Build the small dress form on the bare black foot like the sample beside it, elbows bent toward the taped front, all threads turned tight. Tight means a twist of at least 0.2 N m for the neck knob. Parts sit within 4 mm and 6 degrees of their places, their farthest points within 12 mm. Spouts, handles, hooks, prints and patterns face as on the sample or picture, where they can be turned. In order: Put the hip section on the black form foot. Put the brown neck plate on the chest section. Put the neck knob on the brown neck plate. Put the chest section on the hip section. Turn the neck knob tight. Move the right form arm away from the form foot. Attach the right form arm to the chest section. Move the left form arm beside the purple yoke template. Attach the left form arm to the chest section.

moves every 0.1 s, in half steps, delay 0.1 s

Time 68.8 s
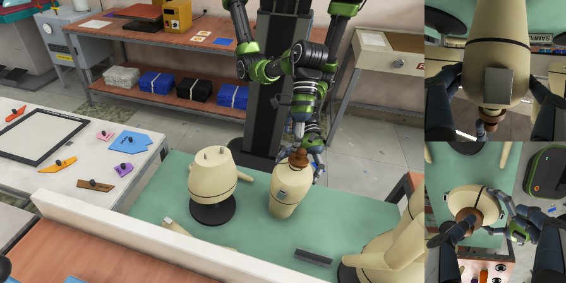C541 R559621394499600500513500599068t500457646i512543646m488542647e539606484 L565648385445536425581502442099t500558645i512443647m488441646e624632512

hold
Rt500498500
R501498502501498498500t500499500i500499500m500499500
R498500508501496498500t500509500i500491500m500491500 L499504504499500498500
R495502517501494498500t500504499i500497500m500497500 L498510506499502496500
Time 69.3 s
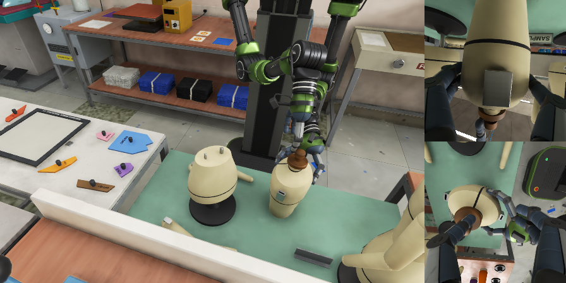C541 R559621394499600500512500599069t500457646i512543646m488542647e539606484 L565648385445536425581502442099t500558645i512443647m488441646e624632512

R507502519501494498500t500516497i500488499m500488499 L498512508
R530500513t500529491i500477495m500477495 L500512506499502496500
R548498493t500536487i500470492m500471492
R554500472t500497502i500501501m500500501
R543500452t500482507i500511504
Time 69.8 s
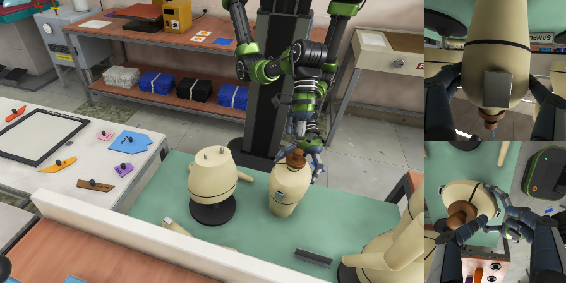C541 R562621396501600500509500600017t500486639i512520643m488520643e539607485 L564648385445536425581500441099t500558645i512443647m488441646e624632512

R525500441m500515505
R504498437
R486498440t500497500i500502500
R467498449
R451498459m500501500
